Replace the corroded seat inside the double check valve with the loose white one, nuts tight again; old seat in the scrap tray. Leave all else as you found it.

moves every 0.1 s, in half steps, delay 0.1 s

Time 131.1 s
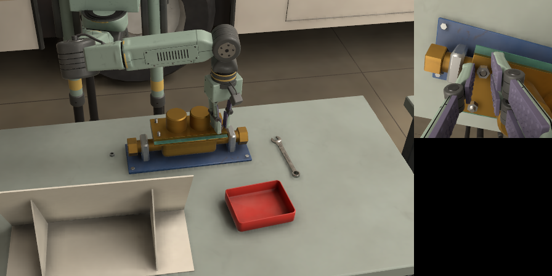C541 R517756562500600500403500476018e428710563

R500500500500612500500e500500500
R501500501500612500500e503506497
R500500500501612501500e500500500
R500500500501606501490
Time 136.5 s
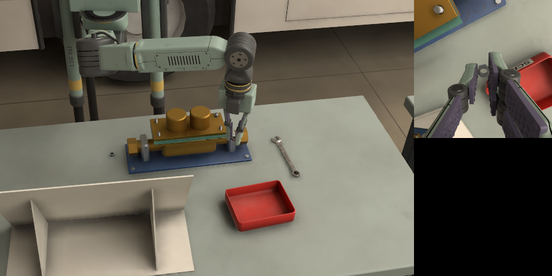C541 R526754542500600501590501457011e440709563

R505564489499592499500e497530486
R503564491500592500500
R503566494500592500500
R503572497500588500500
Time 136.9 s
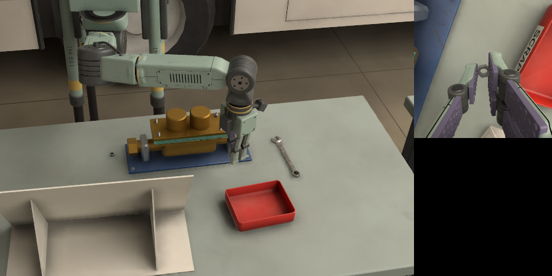C541 R526767540500600500545500411011e439714561

R501574499500574500500
R501560499500548500500
R500540500499520499500
R500520500499506499500
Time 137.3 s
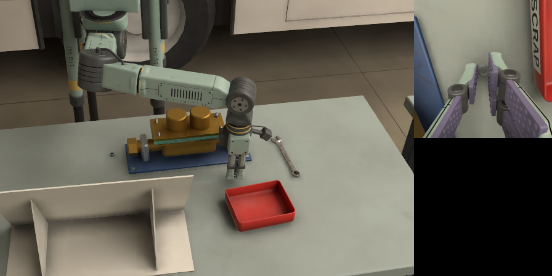C541 R527781539500600500502500400011e439717560

R499510499500502500510
hold
R500500500
hold
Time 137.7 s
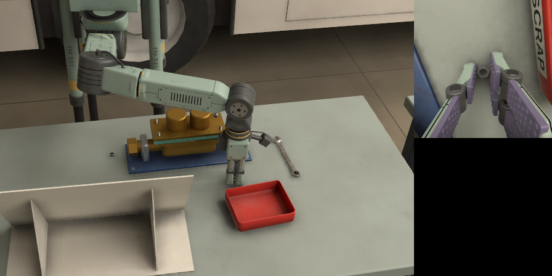C541 R527783539500600500501500400021e439718560

hold
hold
R500478500
R500454503500506500500
R499426507500530500500e497484506
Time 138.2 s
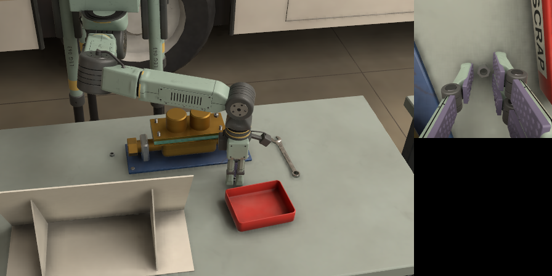C541 R527780539500600500501500400022e439716561

R496410510500554500500e496480507
R493410516500572500500e496480507
R490412521500582500500e496468513
R491418527501588501500e496472513
